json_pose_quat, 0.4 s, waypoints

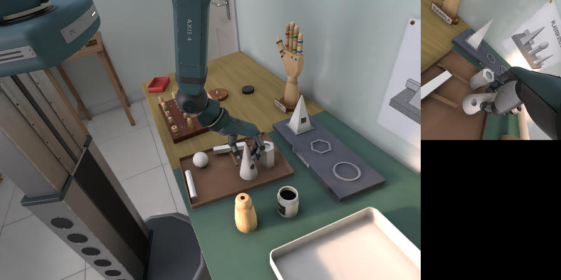R 470 -46 82, 0 -11 -99, 100 1 0, 21, tips 15 28 125, 21 65 125, 4 63 126. Camera 434 -569 602, -8 76 -65, 98 -4 -17
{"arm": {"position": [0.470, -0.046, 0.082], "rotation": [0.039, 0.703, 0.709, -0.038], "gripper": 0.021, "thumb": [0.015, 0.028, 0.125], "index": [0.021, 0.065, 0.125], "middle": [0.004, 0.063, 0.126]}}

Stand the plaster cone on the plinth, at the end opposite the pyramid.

{"arm": {"position": [0.470, -0.046, 0.090], "rotation": [0.038, 0.698, 0.714, -0.037], "gripper": 0.004, "thumb": [0.017, 0.047, 0.119], "index": [0.021, 0.055, 0.122], "middle": [0.005, 0.057, 0.123]}}
